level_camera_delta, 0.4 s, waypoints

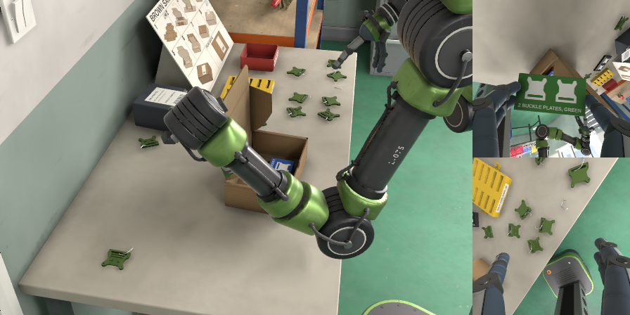R 332 736 1414, -30 95 5, 87 25 42, 126, tips 0 -75 145, 12 74 147, -12 74 147. L -31 629 894, 28 84 47, -37 -36 86, 101, tips 0 60 146, 12 -55 147, -12 -61 146. Base. Camera 868, -1 60 80, 100 1 0

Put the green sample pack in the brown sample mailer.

R499500500499499500500t500500500i500499501 L602523572482520525486t500494501i500500500m500512502 B500500500
